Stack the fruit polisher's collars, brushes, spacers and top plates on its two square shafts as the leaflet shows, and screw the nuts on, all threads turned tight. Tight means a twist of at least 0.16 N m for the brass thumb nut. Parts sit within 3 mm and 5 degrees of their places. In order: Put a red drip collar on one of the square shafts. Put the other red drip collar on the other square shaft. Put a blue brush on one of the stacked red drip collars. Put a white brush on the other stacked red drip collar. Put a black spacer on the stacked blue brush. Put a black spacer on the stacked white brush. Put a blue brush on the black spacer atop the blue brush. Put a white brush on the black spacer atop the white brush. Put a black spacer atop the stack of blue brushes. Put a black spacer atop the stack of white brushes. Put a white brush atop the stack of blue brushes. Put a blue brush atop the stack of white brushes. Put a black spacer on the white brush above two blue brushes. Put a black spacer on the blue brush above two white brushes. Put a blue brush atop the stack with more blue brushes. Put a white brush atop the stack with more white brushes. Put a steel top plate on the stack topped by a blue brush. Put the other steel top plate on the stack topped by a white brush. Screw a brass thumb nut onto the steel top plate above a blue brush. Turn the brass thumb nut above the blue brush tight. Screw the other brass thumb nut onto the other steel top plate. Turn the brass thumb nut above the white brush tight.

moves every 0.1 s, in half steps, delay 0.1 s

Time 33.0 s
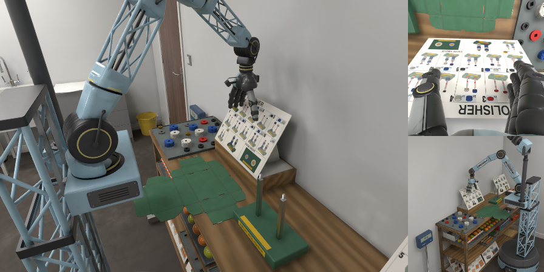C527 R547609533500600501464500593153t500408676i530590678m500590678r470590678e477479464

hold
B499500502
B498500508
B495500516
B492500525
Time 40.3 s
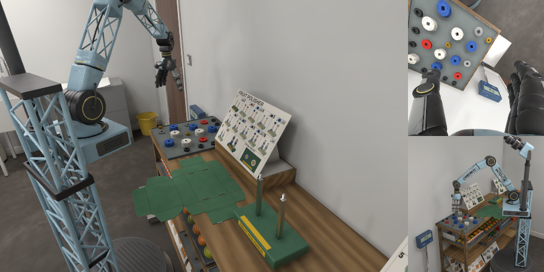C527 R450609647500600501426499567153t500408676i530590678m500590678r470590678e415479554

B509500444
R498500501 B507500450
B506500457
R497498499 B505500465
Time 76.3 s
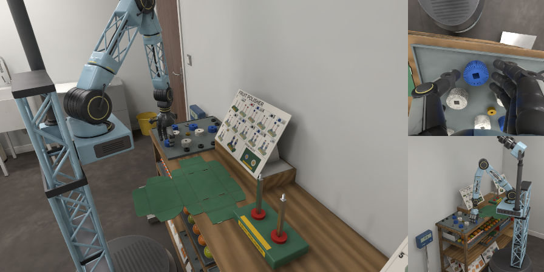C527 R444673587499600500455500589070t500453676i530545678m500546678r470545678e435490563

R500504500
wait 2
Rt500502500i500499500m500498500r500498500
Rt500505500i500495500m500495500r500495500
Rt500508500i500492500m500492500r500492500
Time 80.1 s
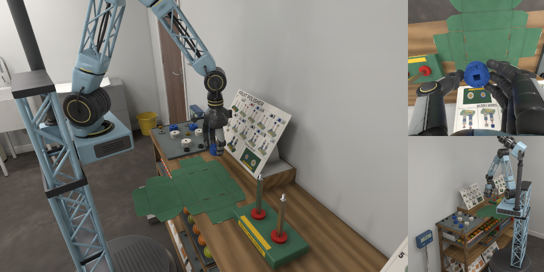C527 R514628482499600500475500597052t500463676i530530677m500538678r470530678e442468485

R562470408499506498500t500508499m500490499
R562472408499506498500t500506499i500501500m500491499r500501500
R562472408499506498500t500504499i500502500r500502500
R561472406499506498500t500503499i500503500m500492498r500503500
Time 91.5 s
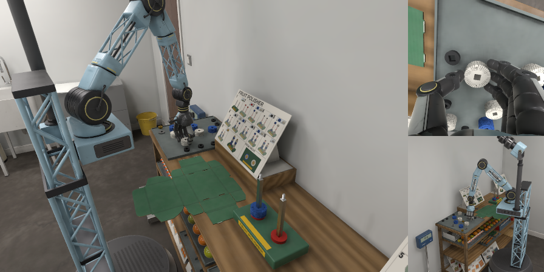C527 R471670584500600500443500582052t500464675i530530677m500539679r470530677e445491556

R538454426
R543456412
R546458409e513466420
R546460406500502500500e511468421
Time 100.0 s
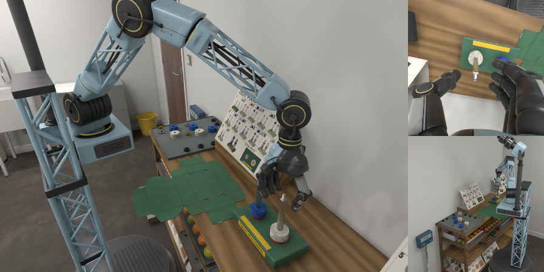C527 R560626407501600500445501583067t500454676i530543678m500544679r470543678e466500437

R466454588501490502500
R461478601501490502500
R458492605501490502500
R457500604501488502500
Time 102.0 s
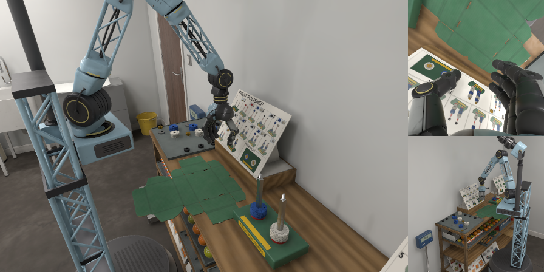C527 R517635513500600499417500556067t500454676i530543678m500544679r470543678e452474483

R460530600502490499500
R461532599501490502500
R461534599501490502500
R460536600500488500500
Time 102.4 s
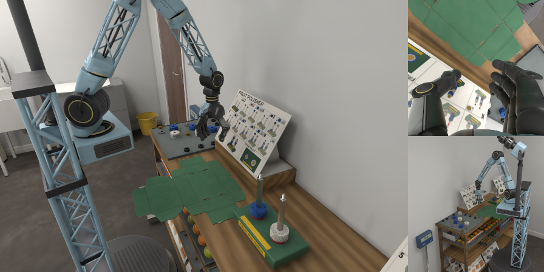C527 R509641534500600499413500549067t500454676i530543678m500544679r470543678e456476494

R460536600502488499500
R461538599502490499500
R464540595502490499500
R462544596500490500500
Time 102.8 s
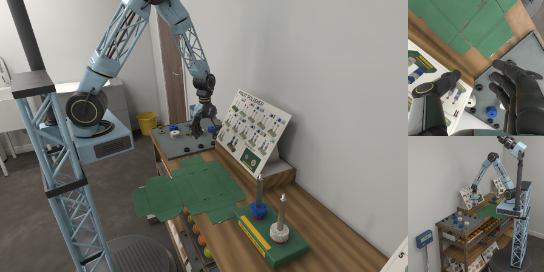C527 R500649555500600500409500542067t500454676i530543678m500544679r470543678e460481508

R463546593500488500500
R468550583503490501500
R476550566503492501500e513534568
R483540540e509528554
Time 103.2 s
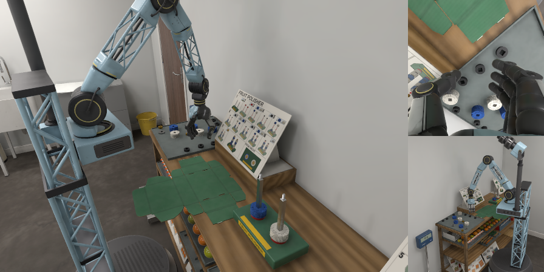C527 R492661575499600500406499535067t500454676i530543678m500544679r470543678e465490528

R490528521e506518532
R498514504e506510513
R500504500e502504503
R500500500
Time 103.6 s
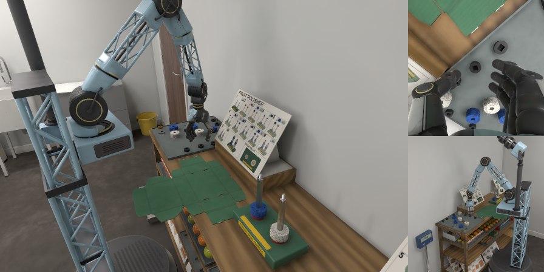C527 R491665578500600500406499534067t500454676i530543678m500544679r470543678e466493532

hold
R502502499t500502500i500498500m500498500r500498500
R502508499500498500500t500505500i500495500m500494500r500495500
R501514502t500509500m500491500
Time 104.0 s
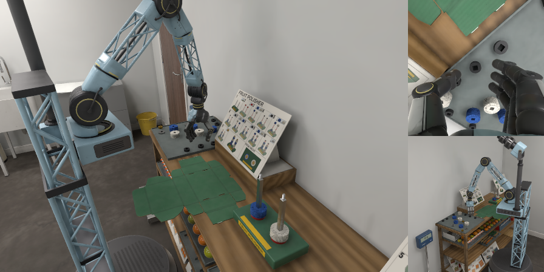C527 R491666578500600500406500534063t500456676i530542678m500542679r470541678e466493533

R501520502500498500500t500505500i500495500m500494500r500495500
R502522499t500505500i500495500m500494500r500495500
R502524499499498498500t500504500i500495500r500495500
R500524500i500499499m500498499r500499499
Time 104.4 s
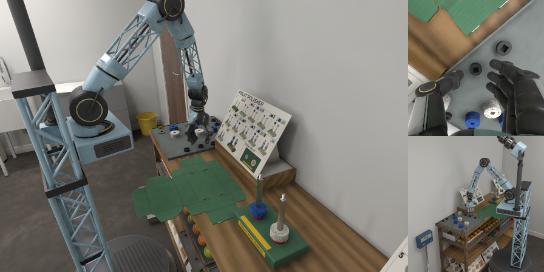C527 R492670578500600500405500533051t500461676i530536678m500535679r470536678e468495534

R498524501t500506499i500497499m500496499r500497499
R500522500t500501500i500499500m500499500r500499500
R501518497t500503499i500498500m500498500r500498500
R500514500t500499500m500501500
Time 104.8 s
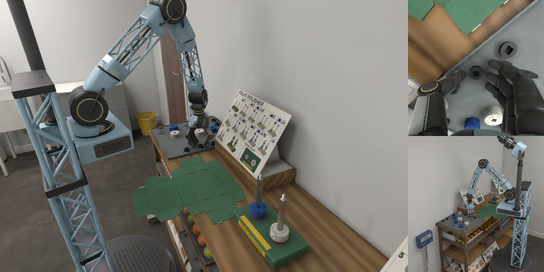C527 R492675578500600500405500532044t500465676i530534678m500532678r470534678e469499538

Ri500499500
Rr500500501
R500502500500500500500
Rt500499501
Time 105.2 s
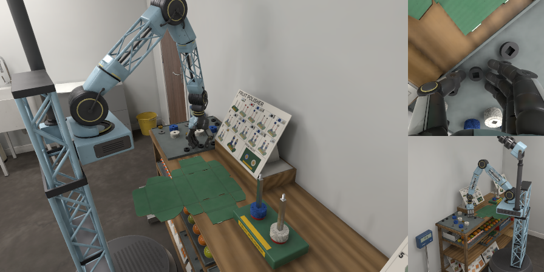C527 R492676578500600500405500532044t500465675i530533678m500532678r470533678e470500539

Rt500501501m500499501r500499501
Rt500504500i500496500m500495500r500496500
Rt500508500i500492500m500492500r500492500
Rt500511500i500489501m500489500r500489500
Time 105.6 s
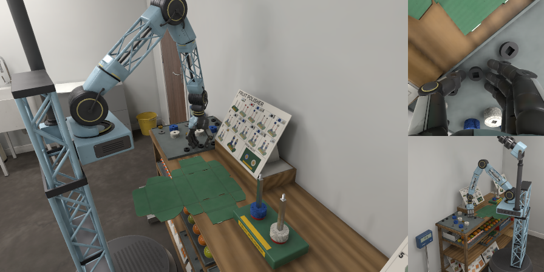C527 R491675578500600500405500532041t500467676i530531678m500530678r470531678e470500538

R500504500t500503499i500500501m500499500r500499500
Rt500507498i500499499m500497499r500497499
Rt500510497i500498499m500496499r500497499
Ri500497499m500495499r500496499
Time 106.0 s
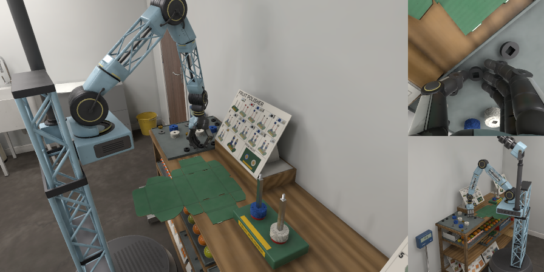C527 R492676578500600500405500532029t500473675i530525677m500525678r470524677e470500539

Rm500494499
R498500501t500508498i500498499r500498499
R498494501
R500482496500502500500m500492498
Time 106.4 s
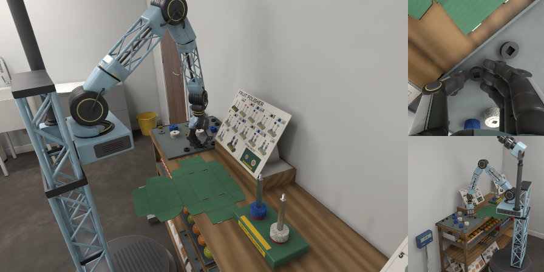C527 R492675578500600500405500532029t500475675i530522677m500527679r470521676e470500538

R505468485500504500500
R516458459500508500500
R527454431500514500500
R534452412500518500500
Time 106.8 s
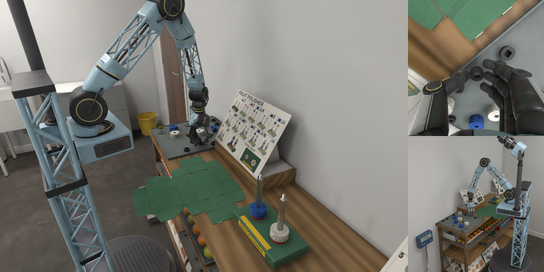C527 R494668572500600500407500536029t500475675i530522676m500527679r470521676e468495533

R535452406501520502500
R536456405501520502500
R537458402498520501500i500499500m500490497r500499500
R537458402498518501500
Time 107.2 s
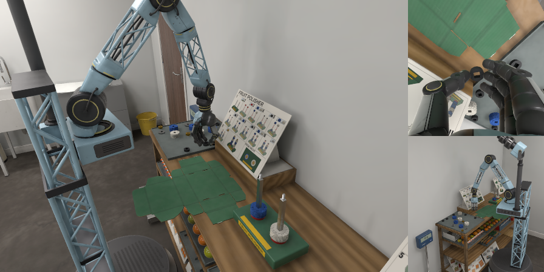C527 R502658550500600500414500551029t500475675i530522676m500527679r470521676e466486511

R538458404500520500500
R537460402500520500500
R537462402498520501500
R537462402498518501500
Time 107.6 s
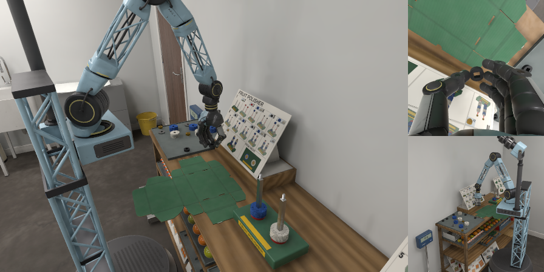C527 R509650532500600501421500561029t500475675i530521676m500527679r470520676e463481499

R537462402500520500500
R538462400500520500500
R539462401500520500500
R537462402498518501500
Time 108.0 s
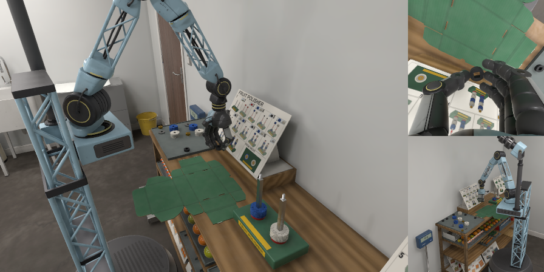C527 R518642511500600501431499572029t500475675i530521676m500527679r470520676e458478485

R537462402498518501500
R537462402499520498500
R539464401499520498500
R539466401498520501500
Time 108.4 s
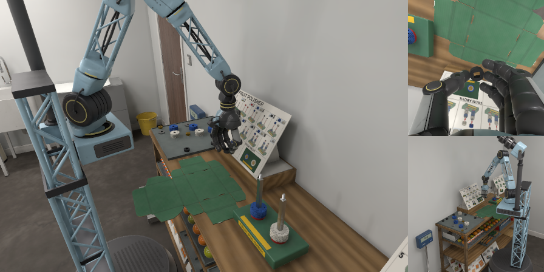C527 R526633490500600500442500581029t500475675i530521676m500527679r470520676e453476475

R539466401498520501500
R539466401500520500500m500489497
R538466400500518500500
R538468400500518500500
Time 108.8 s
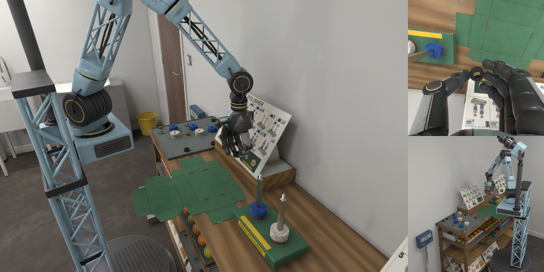C527 R535625466500600501455499589029t500475675i530521676m500527679r470520676e451476465

R538468400499520498500
R538470400497520499500
R539472401497518499500
R536480408500518500500
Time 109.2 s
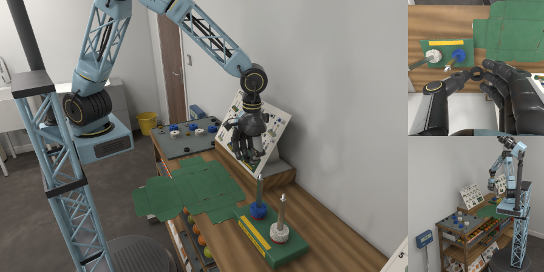C527 R543619445500600500468500595029t500475675i530521676m500527679r470520676e453479458

R532486420500516500500
R521496444
R513504468
R506506487
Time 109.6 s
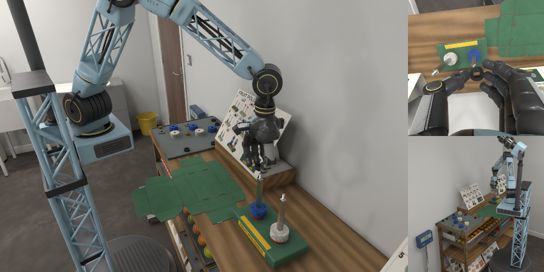C527 R548617432499600501475499597029t500475675i530521676m500527679r470520676e455482454

hold
hold
hold
R498510501500502500500
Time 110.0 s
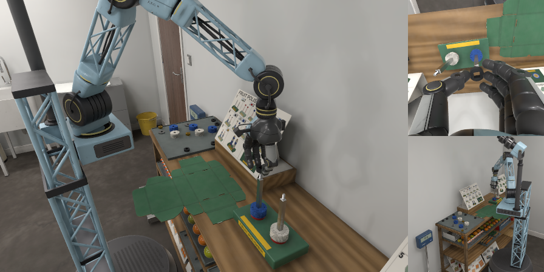C527 R548618431500600500475500597029t500475675i530521676m500527679r470520676e456483453

R497520499503504501500
R498528501
R500528500503500501500
R498526501503500501500t500505499m500488496
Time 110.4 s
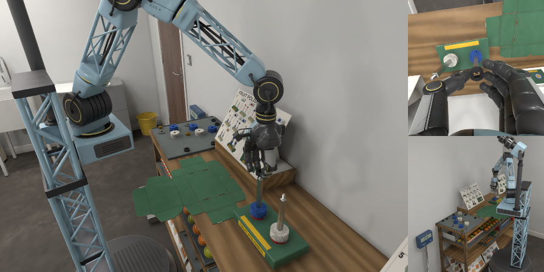C527 R548622431499600502477498597029t500475675i530521676m500527679r470520676e457485452

R500522500
R499520498
R500520500500498500500
R500526500500488500500
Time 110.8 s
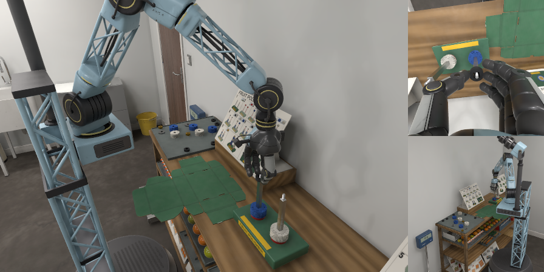C527 R548627431499600503477497597029t500474676i530521676m500526678r470520676e459487450

R500534500500476500500
R499540498499468498500
R499540498501468497500
R497542499503484493500
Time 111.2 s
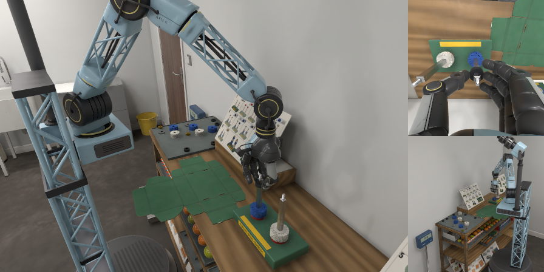C527 R548635431499600502457497590029t500474676i530521676m500526678r470520676e462491446

R498546497507500486500
R496546498513504475500
R493544497515502469500e465508439
R493544497516500466500e462514430
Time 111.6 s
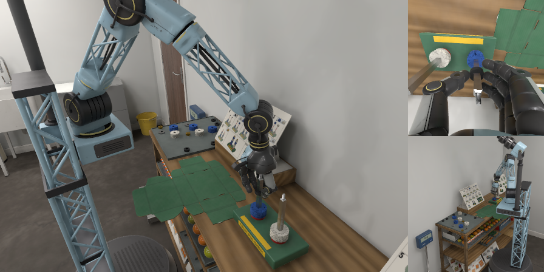C527 R548643431511599509457497590029t500474676i530521676m500526678r470520676e460493441

R493544497516498466500e459524417
R493542497514498470500e455536405
R496536498511498476500
R497528499507500486500
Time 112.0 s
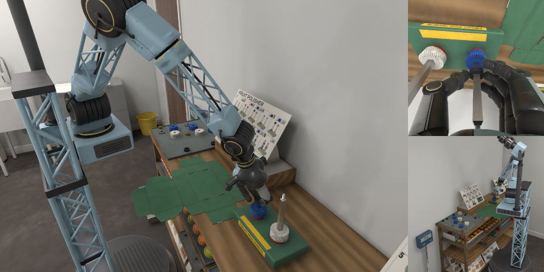C527 R547652431533592519456498590029t500474676i530521676m500526678r470520676e451499421

R497520499
R500510500
R500504500
hold
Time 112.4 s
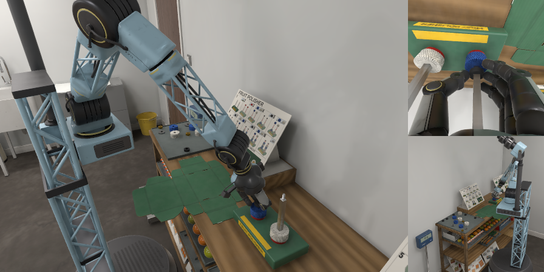C527 R547655431536591520456497590029t500474676i530521676m500526678r470520676e450502417

hold
Rt500504499m500495499
R500500500t500501500m500499500
Rt500499500i500501500m500501500r500501500
R500496500
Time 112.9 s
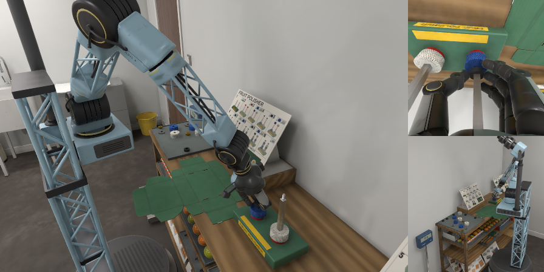C527 R547655431536591520456497590031t500474676i530521676m500528678r470520676e450502417

R500484500498498504500t500499500i500502500m500501500r500502500
R500472500497498509500t500498500i500502500r500502500
R502462503491500520500t500494499i500506500m500504499r500506500e523466561
R505458504486500530500t500492500i500508501m500507500r500509501e538466580
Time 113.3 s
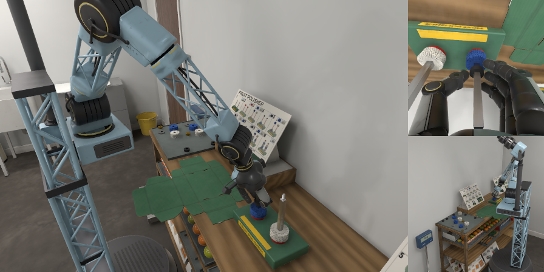C527 R547650431529594518455497589035t500471676i530524676m500529678r470523676e452497424

R507456503482498535500t500494500i500508501m500505500r500509501e546472589
R506454501482498535500i500506501m500502500e546480587
R504450500483500532500m500499500r500504501e539484575
R506444501484500527500
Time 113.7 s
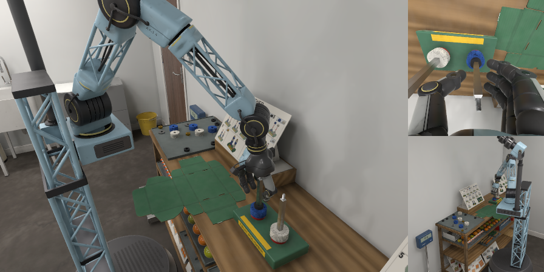C527 R548642431509599509455496589045t500466676i530532677m500534678r470531677e458493436

R504428502489500516500
R500408504
R483408525499508503500
R470428553499516503500
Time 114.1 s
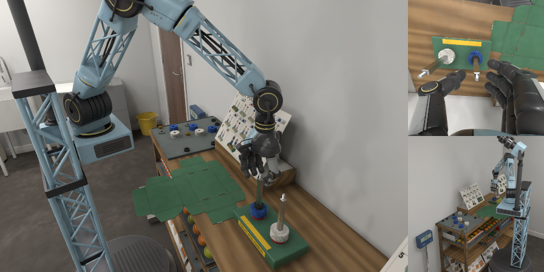C527 R546623432499600503458497591045t500465676i530532678m500533678r470533678e456485448

R458464582498520501500
R449492595498520501500
R442510599499522503500
R444518598501522502500
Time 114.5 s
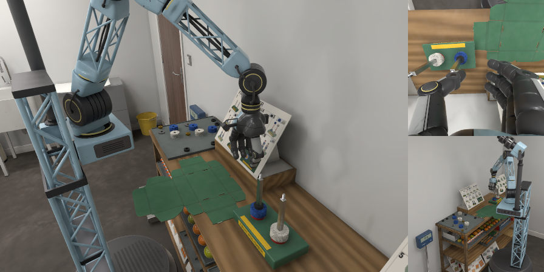C527 R536620451499600502472498596045t500465676i530532678m500533678r470533678e449476460

R447522598500520500500
R446522597500520500500
R447524598501522502500
R446528597501522502500
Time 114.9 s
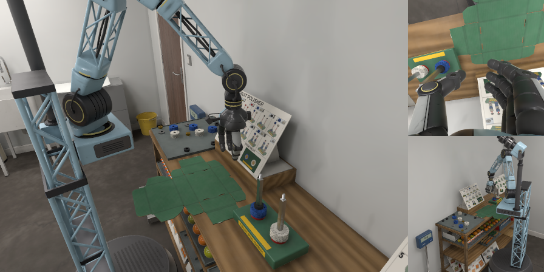C527 R526624469500600502485498599045t500465676i530532678m500533678r470533678e446473468

R446528597498522501500
R446528597498522501500
R447528598500520500500
R447532596501520502500
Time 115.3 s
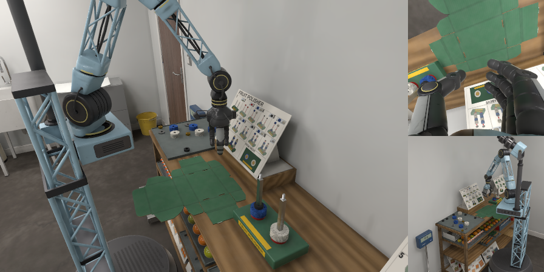C527 R513631493500600501504499600045t500465676i530532678m500533678r470533678e444470482

R447532596501522502500
R449532597500522500500
R447532596500520500500
R447532596500520500500
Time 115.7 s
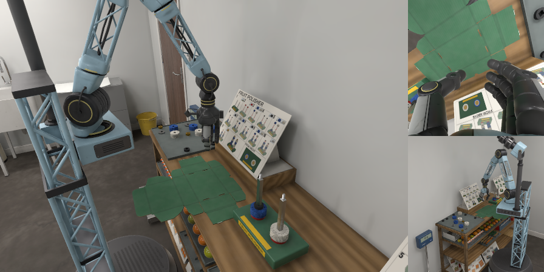C527 R503637511499600500518500598045t500465676i530532678m500533678r470533678e445470491

R448534593500522500500
R450534592500520500500
R450534592500520500500e514514548
R451534594502520499500e522518541
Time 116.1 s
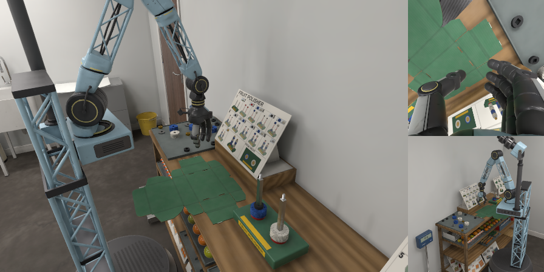C527 R491645533500600500535500594045t500465676i530532678m500533678r470533678e447472507

R451538594502522499500e523522547
R449538595500522500500e523526554
R449542595500522500500e523530561
R451542591502522499500e520532568
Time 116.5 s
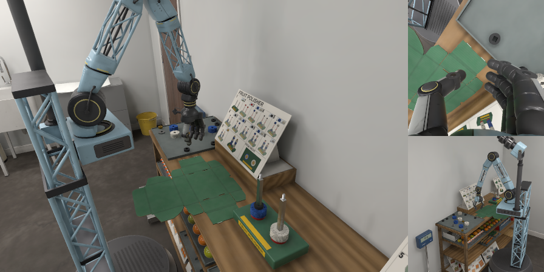C527 R482652551500600500548500588045t500465676i530532678m500533678r470533678e451476516

R456544583502520499500e513534575
R461546573500516500500e504534581
R473540551500510500500e503530567
R487530528502506499500e502522544
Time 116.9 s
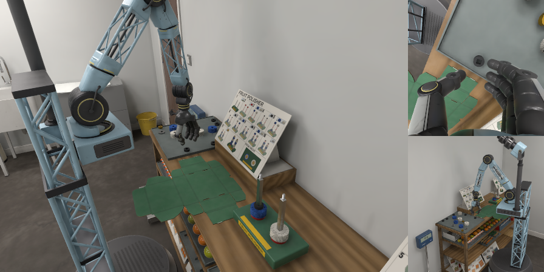C527 R472662567500600499559501581045t500465676i530532678m500533678r470533678e453483532

R497516509e501510521
Re502504506
hold
hold
R499514498
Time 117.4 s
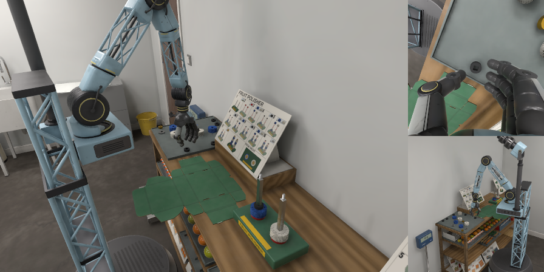C527 R472665570500600500561500580045t500465676i530532678m500533678r470533678e454486538

R501530497500502500500
R500542496
R501544494500502500500
R501536497
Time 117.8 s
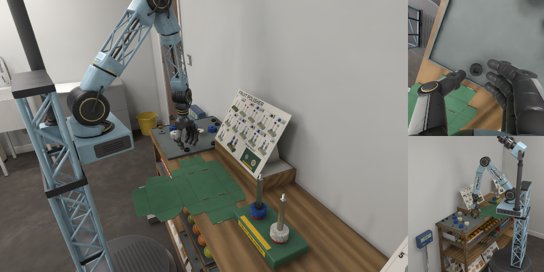C527 R472671569500600500561500579045t500465676i530532678m500533678r470533678e456490542

R502522499
R500510500
R499504498
Rt500499500
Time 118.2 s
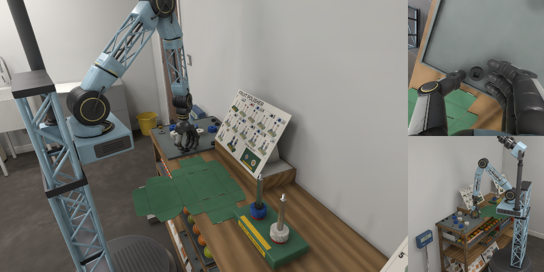C527 R472676569500600500562500579044t500465676i530532678m500533678r470533678e458494546

hold
Rt500501500i500499500m500499500r500499500
Rt500505500i500496500m500495500r500495500
Rt500509500i500492500m500492500r500492500
Rt500511500i500490500m500489500r500489500
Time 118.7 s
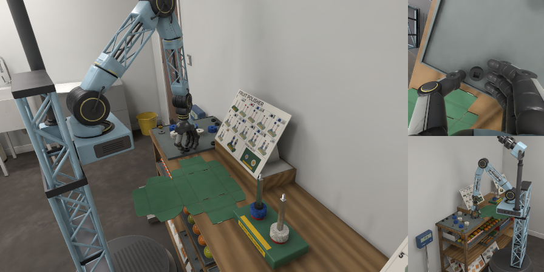C527 R472676569500600500562500579044t500466676i530531678m500532678r470532678e458494547

Rt500503499i500499500m500499500r500499500
Rt500507498i500498499m500498499r500498499
Rt500509497i500498499m500497499r500498499
Ri500496499r500496499
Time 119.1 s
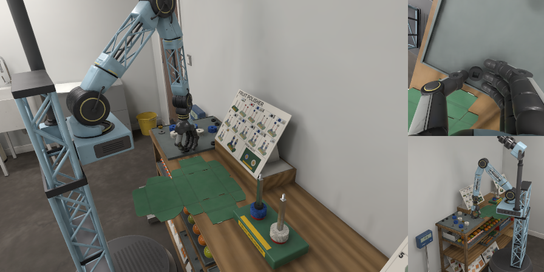C527 R471676569500600500562500579031t500471675i530525677m500526677r470525677e458494546

Ri500497500m500496500r500497500
R500500500m500495499
R500494500t500507498r500499500
R502482499i500499500m500494499
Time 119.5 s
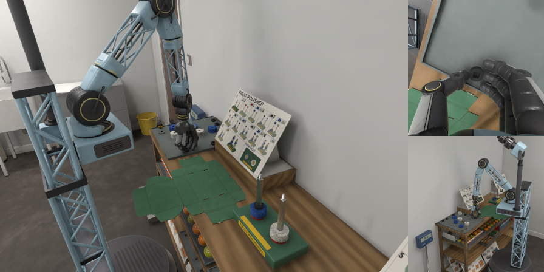C527 R471676569500600500562500579029t500474675i530522677m500527678r470521677e458494546

R503468493500496500500m500492499r500499500
R515452471500490500500i500499500m500491498
R529440448500486500500t500506499r500499500
R541440426501482502500i500499500r500499500e500454400
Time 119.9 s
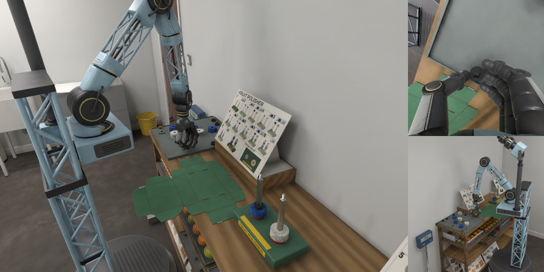C527 R474668565501600500558499582029t500475675i530521677m500527678r470520677e456486535

R544446417499480503500e493460407
R546452413498480501500i500499500m500490498r500499500e489464417
R547454410500480500500e483468425
R549456409500480500500e481472434
